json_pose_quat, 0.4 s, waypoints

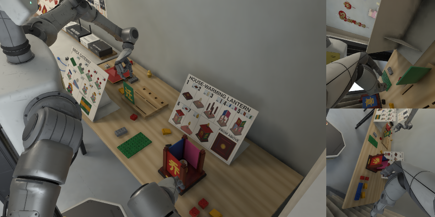R 289 -430 333, 42 -31 -85, 37 92 -15, 104, tips 9 -10 133, 25 112 135, 7 113 135, -11 113 131. L 518 405 218, 9 -56 -82, 99 16 -1, 13, tips 15 -30 134, 16 -72 136, 7 -47 80, -11 -44 71. Base. Camera 61 -699 1031, 40 63 -67, 85 -53 1
{"right": {"position": [0.289, -0.430, 0.333], "rotation": [0.242, 0.164, 0.949, -0.122], "gripper": 0.104, "thumb": [0.009, -0.010, 0.133], "index": [0.025, 0.112, 0.135], "middle": [0.007, 0.113, 0.135], "ring": [-0.011, 0.113, 0.131]}, "left": {"position": [0.518, 0.405, 0.218], "rotation": [0.224, 0.618, 0.729, -0.194], "gripper": 0.013, "thumb": [0.015, -0.030, 0.134], "index": [0.016, -0.072, 0.136], "middle": [0.007, -0.047, 0.080], "ring": [-0.011, -0.044, 0.071]}, "base": [0.000, 0.000, 0.000]}

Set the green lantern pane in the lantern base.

{"right": {"position": [0.289, -0.431, 0.333]}, "left": {"position": [0.522, 0.428, 0.179], "rotation": [0.228, 0.619, 0.727, -0.191], "gripper": 0.014, "index": [0.016, -0.071, 0.136], "middle": [0.007, -0.047, 0.079], "ring": [-0.011, -0.043, 0.071]}}
